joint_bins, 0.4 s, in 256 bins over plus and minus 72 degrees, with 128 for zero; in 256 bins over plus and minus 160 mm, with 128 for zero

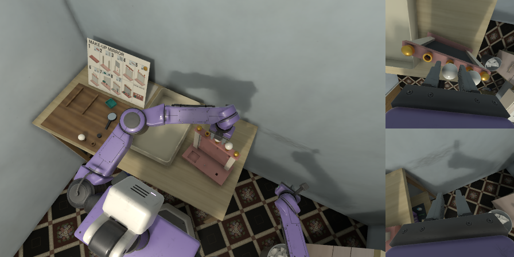R joints 84 89 81 115 -121 -51 -110, 553 -440 925, 70 -12 -71, -17 -98 -1, 30. L joints 109 2 81 64 74 111 27, 535 -49 1061, 0 1 -100, 4 -100 -1, 43. Torso joints 750. Base. Camera 123 -106 1935, 41 19 -89, 50 -87 4

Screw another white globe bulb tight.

128 128 128 128 128 128 128 80 128 128 128 128 128 128 128 86 128 128 128 128
